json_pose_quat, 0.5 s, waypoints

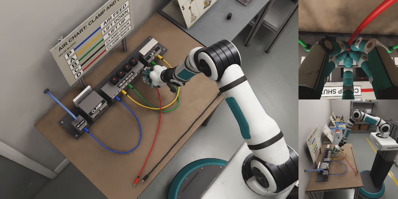R 694 -138 909, 66 7 -75, 55 64 54, 9, tips 0 -14 147, 16 -2 147, 6 8 146, -8 11 147, -10 -3 145. Base. Camera 240 367 2264, 25 -28 -93, -75 -66 0
{"arm": {"position": [0.694, -0.138, 0.909], "rotation": [0.304, 0.384, 0.854, 0.177], "gripper": 0.009, "thumb": [0.000, -0.014, 0.147], "index": [0.016, -0.002, 0.147], "middle": [0.006, 0.008, 0.146], "ring": [-0.008, 0.011, 0.147], "little": [-0.010, -0.003, 0.145]}, "base": [0.000, 0.000, 0.000]}

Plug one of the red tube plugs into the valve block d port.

{"arm": {"position": [0.703, -0.137, 0.910], "rotation": [0.307, 0.382, 0.854, 0.175], "gripper": 0.007, "thumb": [0.000, -0.011, 0.146], "index": [0.012, -0.004, 0.146], "middle": [0.006, 0.009, 0.146], "ring": [-0.007, 0.010, 0.146], "little": [-0.009, -0.002, 0.145]}}
